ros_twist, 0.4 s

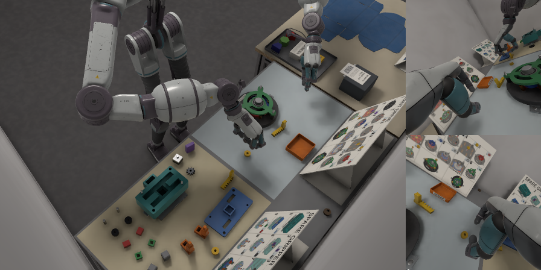R 650 -112 936, 1 0 -100, 100 9 1, 20, tips 24 29 133, 25 85 135, 9 54 92. L 617 262 968, 34 -32 -88, -65 59 -47, 18, tips 22 -31 153, 23 -85 155, 9 -54 92. Base. Camera 1150 -829 2249, -40 38 -83, 66 75 3

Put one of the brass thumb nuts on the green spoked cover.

right_twist: {linear: {x: 0.027, y: -0.021, z: -0.090}, angular: {x: -0.02, y: -0.02, z: 0.20}}
right_gripper: {position: 0.020}
right_thumb: {thumb_x: 0.000, thumb_y: 0.003, thumb_z: 0.000}
right_index: {index_x: 0.000, index_y: 0.004, index_z: 0.002}
right_middle: {middle_x: -0.002, middle_y: 0.001, middle_z: 0.001}
left_twist: {linear: {x: 0.001, y: 0.000, z: -0.001}, angular: {x: 0.00, y: 0.00, z: 0.00}}
left_gripper: {position: 0.019}
left_thumb: {thumb_x: 0.000, thumb_y: 0.000, thumb_z: 0.000}
left_index: {index_x: 0.000, index_y: 0.000, index_z: 0.000}
left_middle: {middle_x: 0.000, middle_y: 0.000, middle_z: 0.000}
cmd_vel: {linear: {x: 0.000, y: 0.000}, angular: {z: 0.000}}
